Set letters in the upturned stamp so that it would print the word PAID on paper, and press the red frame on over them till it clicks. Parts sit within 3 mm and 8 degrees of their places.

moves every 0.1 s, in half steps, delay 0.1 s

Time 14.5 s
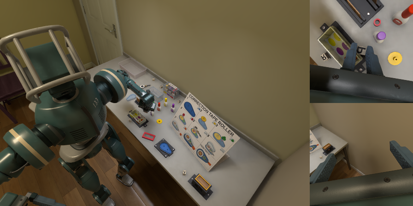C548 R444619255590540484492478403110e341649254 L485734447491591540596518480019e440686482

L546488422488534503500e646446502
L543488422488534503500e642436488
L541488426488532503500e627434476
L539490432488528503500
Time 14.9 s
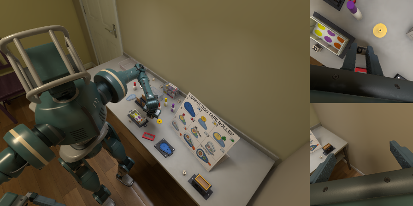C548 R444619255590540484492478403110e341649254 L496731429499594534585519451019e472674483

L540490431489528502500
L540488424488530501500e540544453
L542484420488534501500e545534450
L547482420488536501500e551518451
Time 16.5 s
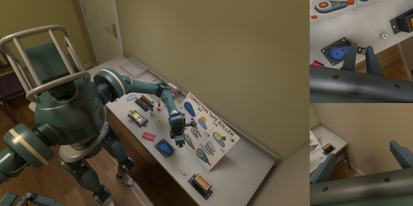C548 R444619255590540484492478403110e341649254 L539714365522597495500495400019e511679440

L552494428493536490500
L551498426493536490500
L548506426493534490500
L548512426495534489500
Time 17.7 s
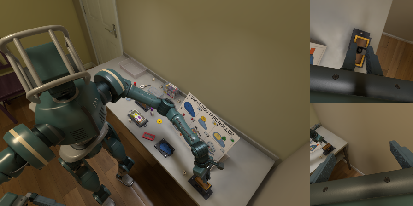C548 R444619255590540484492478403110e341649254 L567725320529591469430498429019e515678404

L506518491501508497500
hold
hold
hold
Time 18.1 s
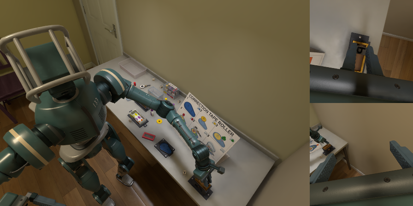C548 R444619255590540484492478403110e341649254 L569728318529590467426500433019e514679401

hold
L500504500
L502510499
L503516498
L503518498
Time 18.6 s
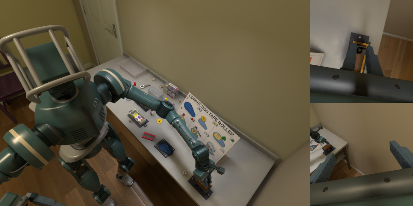C548 R444619255590540484492478403110e341649254 L569730318529590467426499433019e514679401

L502518499
L502516499
L502514499
L502510499
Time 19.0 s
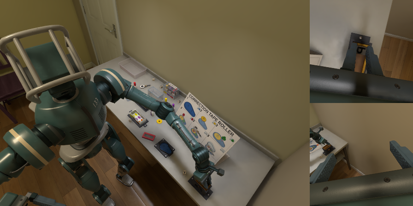C548 R444619255590540484492478403110e341649254 L569733318529590467426499433019e513680399

L500506500
hold
L500506500498502501500
hold
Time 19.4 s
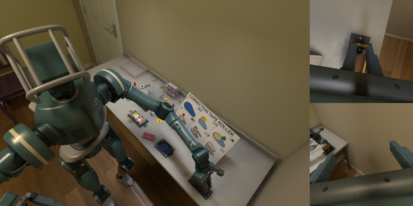C548 R444619255590540484492478403110e341649254 L569734318529590467426500433019e513680399

L500506500500500500500
hold
hold
L500500500
hold
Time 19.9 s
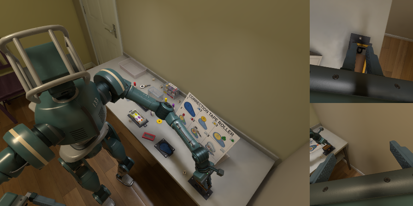C548 R444619255590540484492478403110e341649254 L569734318529590467426500433019e513680399

hold
hold
L500502500500500500510
L502502499500500500509
hold
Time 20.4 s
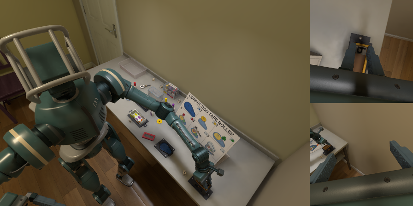C548 R444619255590540484492478403110e341649254 L569734318529590467426499433027e513680400

L500498500
hold
hold
hold
L497484502500500500509
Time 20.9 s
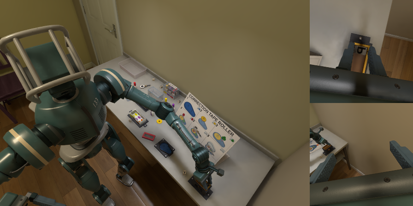C548 R444619255590540484492478403110e341649254 L570734318529590467426499433028e513680399

L492466506500498500500
L483444514502496496500
L476430526504494495500
L473420542503490493500
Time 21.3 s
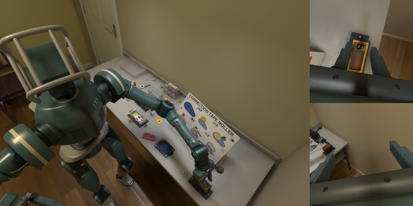C548 R444619255590540484492478403110e341649254 L568729319530590467426500432037e515679403

L475416556503488493500
L487422570504490492500
L499428580504490492500
L512436589503490493500
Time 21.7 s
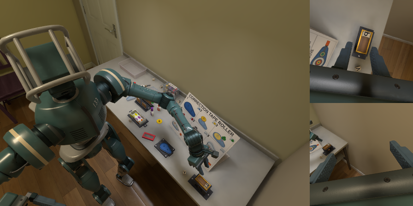C548 R444619255590540484492479403110e341649254 L563711329537588471432505427037e518675416

L523442593503490493500
L529452596502490496500
L535458597501488494500
L539464599501488494500
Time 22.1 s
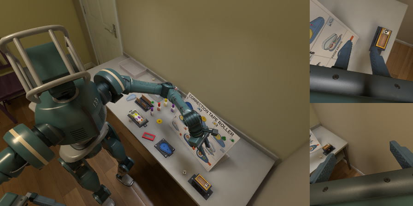C548 R444619255590540484492479403110e341649254 L565697348544586476438511423037e518669432

L541470598501490494500
L542472600501490494500
L543476599499490496500
L543482599499490496500
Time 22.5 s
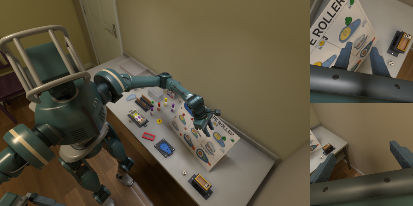C548 R444619255590540484492479403110e341649254 L575689373551584481446514417037e514664448

L543486602499490496500
L543488602499488496500
L542492600497488495500
L541498603497490495500
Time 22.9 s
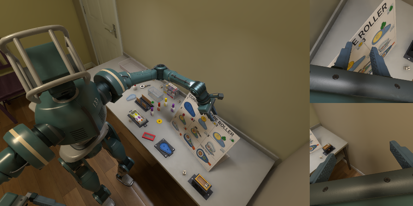C548 R444619255590540484492479403110e341649254 L584685395555582485453515413037e508658460

L538504605498490497500
L534512603496490498500
L532520604496490498500
L526530601496490498500
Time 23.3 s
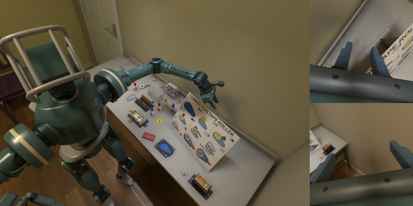C548 R444619255590540484492479403110e341649254 L592686418558581487460513409037e501653470

L519542599496490498500
L510556593497488499500
L502568584496488501500
L493580571494490499500
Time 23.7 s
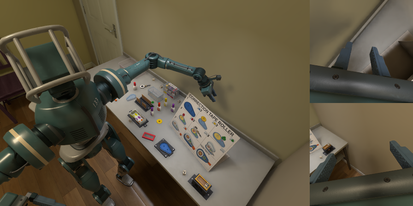C548 R444619255590540484492478403110e341649254 L597695440560580489468511406037e495648475

L484588562494490499500
L476592553496490501500
L473594545494488502500
L470598538494488502500
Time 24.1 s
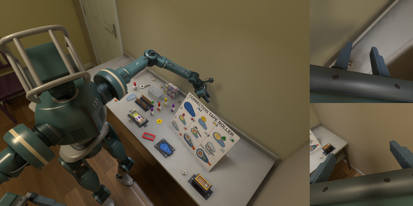C548 R444619255590540484492478403110e341649254 L594714453560579490475507403037e492645478

L468600531494490502500
L471588525494492502500
L476574519495492503500
L484554509497494502500
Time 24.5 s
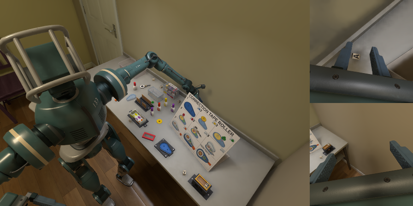C548 R444619255590540484492478403110e341649254 L587735461560579491483502402037e493649477

L491536504498496501500
L495518503
hold
hold
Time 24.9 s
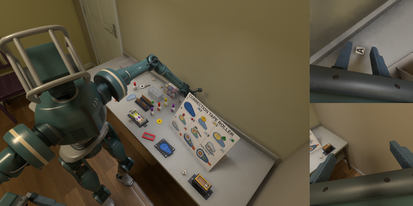C548 R444619255590540484492478403110e341649254 L585744462560580491486500401037e494653476

hold
L502512499500502500500
L501526497
L501530497500502500500
L500528500
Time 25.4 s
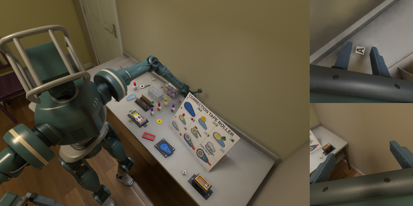C548 R444619255590540484492478403110e341649254 L585746462559580491485500401037e494655475

L500520500
L500514500
hold
L500502500
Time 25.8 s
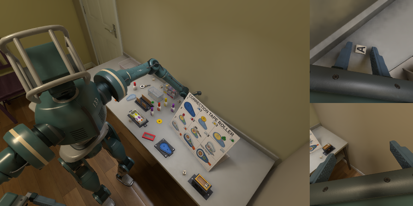C548 R444619255590540484492478403110e341649254 L585751462559580491484500401037e495659474

hold
hold
L500500500500500500477
hold
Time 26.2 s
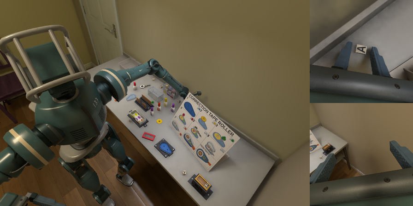C548 R444619255590540484492478403110e341649254 L585751462559580491484500401037e495659474

hold
hold
hold
hold
L500500500500500500493
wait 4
L502482499
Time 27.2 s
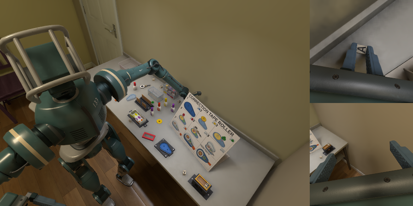C548 R444619255590540484492478403110e341649254 L585751462559580491484500401019e495659474

L505460497
L509436496
L512422492
L517408486
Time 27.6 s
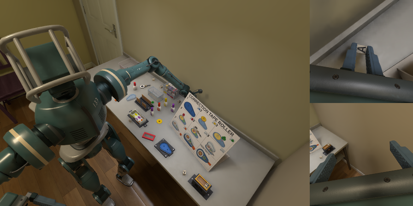C548 R444619255590540484492478403110e341649254 L586746461560580491484500401019e494654476

L519400482
L520396476
L520398472
L519400468
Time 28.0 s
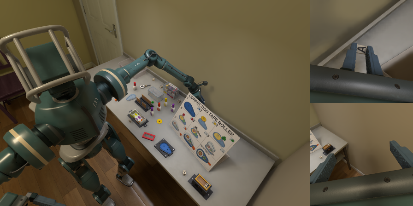C548 R444619255590540484492478403110e341649254 L590722457560580491484500401019e492644478

L519404460
L517410447500502500500
L514416435497504499500
L511428420496510498500
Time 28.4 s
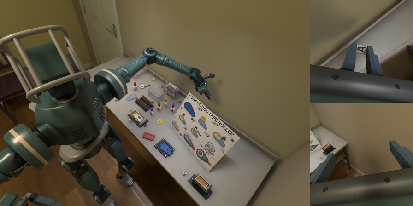C548 R444619255590540484492478403110e341649254 L594700449559580491484500401019e491642478

L506440409496514498500
L500456401496514498500
L495468394496514498500e533532470
L490480390496514498500e533526467
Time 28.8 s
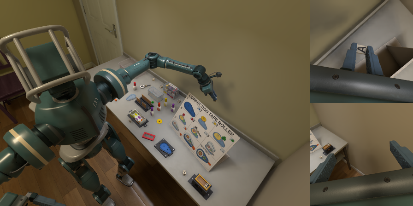C548 R444619255590540484492478403110e341649254 L595688432559579484477498403019e496649474

L488484390497516499500e533528463
L484490392497516499500e534532457
L480494390497514499500
L477498392499514498500
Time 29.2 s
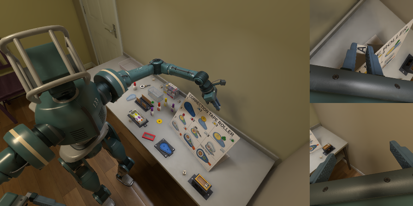C548 R444619255590540484492478403110e341649254 L592683405558578475464496407019e504655466

L474498392499516498500
L473502393499514498500
L471508394499514498500
L471518394499516498500
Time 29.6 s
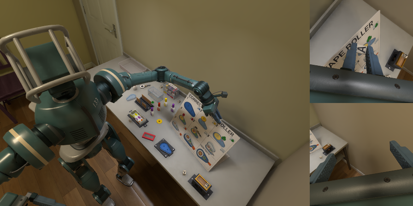C548 R444619255590540484492478403110e341649254 L587683382555577468455496411019e511661455

L469524398500516500500
L467534402500514500500
L467544406502514499500
L469554412502514499500
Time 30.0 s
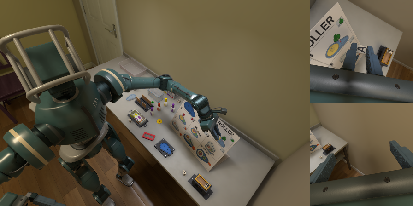C548 R444619255590540484492478403110e341649254 L580688359552577462445496417019e515667442

L470562417503514501500
L467568421503514501500
L468574425503516501500
L470578431503516501500
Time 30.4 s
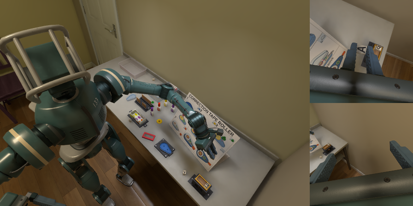C548 R444619255590540484492478403110e341649254 L574701340548578459436498423019e517674430

L471580437503514501500
L475574449503512501500
L480564460503510501500
L486548473503508501500
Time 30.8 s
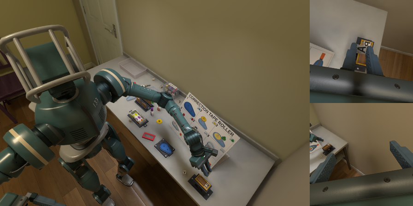C548 R444619255590540484492478403110e341649254 L568718326542579456428499430019e515680419

L491534484
L495516493501502502500
hold
hold
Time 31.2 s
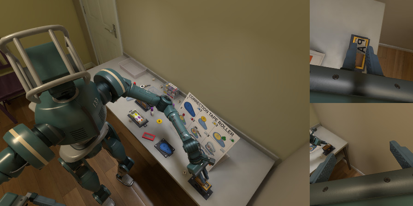C548 R444619255590540484492478403110e341649254 L565726322540580455426500433019e513683415

hold
L502510499499500498500
L503522498
L503526498
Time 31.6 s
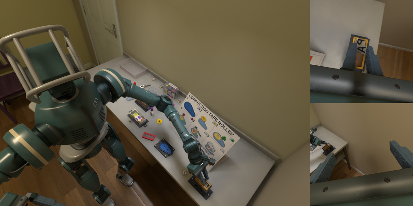C548 R444619255590540484492478403110e341649254 L566727322540580455425500433019e513683415

L503520498
L502518499
L502516499
L502514499
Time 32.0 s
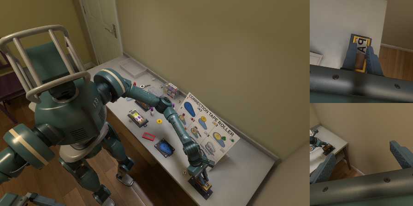C548 R444619255590540484492479403110e341649254 L566732321540580455425500433019e512685414

L502510499
L502506499
hold
hold
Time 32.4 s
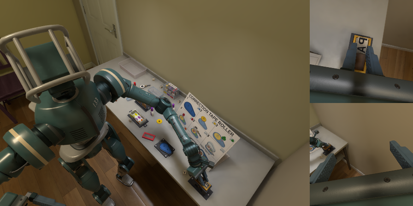C548 R444619255590540484492478403110e341649254 L566734321540580455425500433019e512685414

L502502499
hold
hold
hold
L500500500
hold
hold
hold
L500500500500500500510
L500500500500500500509
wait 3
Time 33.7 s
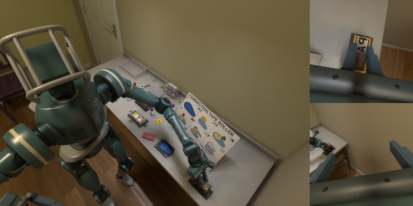C548 R444619255590540484492478403110e341649254 L566734321540580455425500433019e512685414

hold
hold
hold
L497488507500500500509
L491476518500498500500
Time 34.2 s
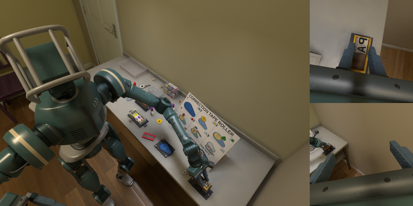C548 R444619255590540484492478403110e341649254 L566734321540580455425500433028e512685414

L482476544500488507500
L473484570501480512500
L466494589502476513500
L464502600503474515500
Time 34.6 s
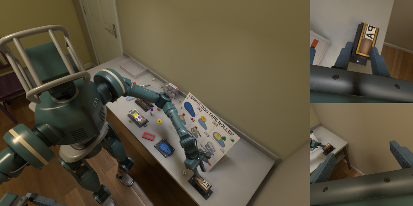C548 R444619255590540484492479403110e341649254 L563729330540581458431497428037e512684423

L465504604506474515500
L467504605506474515500
L469502606505472514500
L470502608506472513500
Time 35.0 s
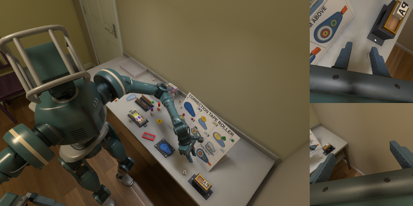C548 R444619255590540484492479403110e341649254 L554729355538587470449492414037e509682441

L472500609506472513500
L474500607508472512500
L474498607508474512500
L474496610507472510500
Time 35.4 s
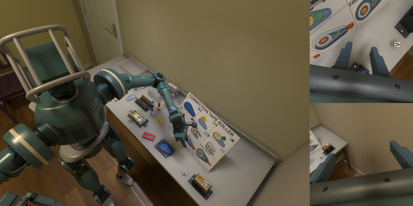C548 R444619255590540484492479403110e341649254 L548729379536591482469493405037e504674458

L474496607507472507500
L476496606507474507500
L476496606507474507500
L473494606509474506500
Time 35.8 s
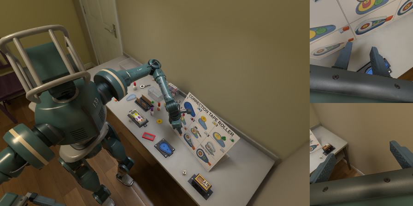C548 R444619255590540484492479403110e341649254 L542728403533594493489497401037e497658472

L471494607509474506500
L473494606508474504500
L472494609508472504500
L471494607508472504500
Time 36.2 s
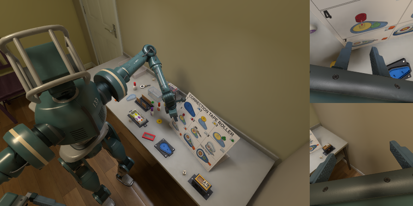C548 R444619255590540484492478403110e341649254 L535727426530595505510502400037e490638479

L470494605508474502500
L470494605508474502500
L470494605507474500500
L470494605509474499500e464452500
